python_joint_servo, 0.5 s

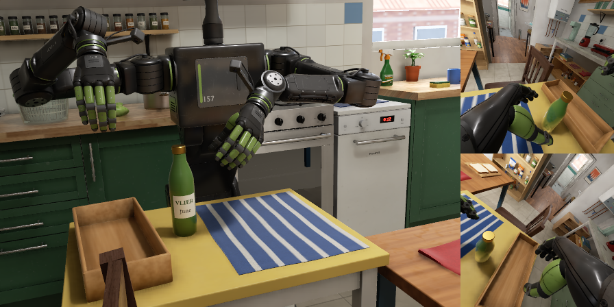R joints 79 76 -51 115 77 -87 35, 447 -355 259, -1 0 -100, 100 1 -1, 65, tips 15 7 125, 21 87 126, 4 86 125, -12 85 122, -28 87 109. L joints 78 23 -82 110 -137 52 -71, 464 -131 173, -9 -74 -67, -99 10 2, 85, tips 15 2 126, 21 -98 126, 4 -98 125, -12 -99 122, -28 -99 105. Torso joints 369. Base. Camera 1360 -377 395, -93 29 -24, 31 95 -5
right.servo_j([1.384, 1.330, -0.897, 2.013, 1.352, -1.521, 0.619])
right.gripper.move(0.065)
right.move_thumb(0.015, 0.007, 0.125)
right.move_index(0.021, 0.087, 0.126)
right.move_middle(0.004, 0.086, 0.125)
right.move_ring(-0.012, 0.085, 0.122)
right.move_little(-0.028, 0.087, 0.109)
left.servo_j([1.356, 0.396, -1.434, 1.913, -2.398, 0.901, -1.245])
left.gripper.move(0.085)
left.move_thumb(0.015, 0.002, 0.126)
left.move_index(0.021, -0.098, 0.126)
left.move_middle(0.004, -0.098, 0.125)
left.move_ring(-0.012, -0.099, 0.122)
left.move_little(-0.028, -0.099, 0.105)
torso.move(0.369)
base.move(0.000, 0.000, 0.000)

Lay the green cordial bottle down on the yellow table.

right.servo_j([1.383, 1.336, -0.896, 2.013, 1.353, -1.523, 0.621])
right.gripper.move(0.050)
right.move_thumb(0.015, 0.014, 0.125)
right.move_index(0.021, 0.080, 0.126)
right.move_middle(0.004, 0.076, 0.125)
right.move_ring(-0.012, 0.076, 0.122)
right.move_little(-0.028, 0.079, 0.109)
left.servo_j([1.013, 0.386, -1.365, 1.715, -2.656, 0.415, -1.196])
left.gripper.move(0.081)
left.move_thumb(0.015, 0.002, 0.124)
left.move_index(0.021, -0.096, 0.125)
left.move_middle(0.004, -0.096, 0.125)
left.move_ring(-0.012, -0.096, 0.121)
left.move_little(-0.028, -0.098, 0.106)
